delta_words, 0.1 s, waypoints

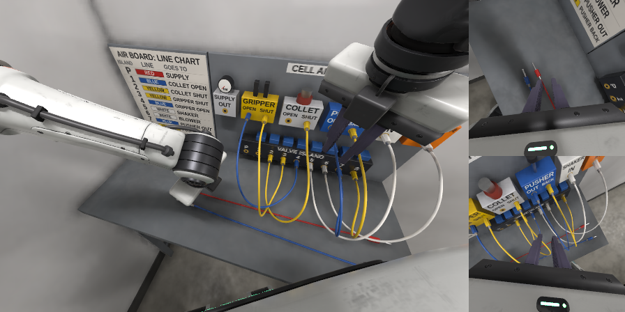R 197 216 215, 18 95 26, 63 9 -77, 24. L -100 397 262, -19 88 43, 55 -26 79, 24. Base. Head -13 47. Camera 483, 0 73 68, 100 0 0

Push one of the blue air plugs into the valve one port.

R right 4 down 1 near 12 tipnear 1 cw 3 tipleft 2 L left 14 down 13 near 14 tipnear 5 ccw 7 tipleft 3 B500500500 E500498
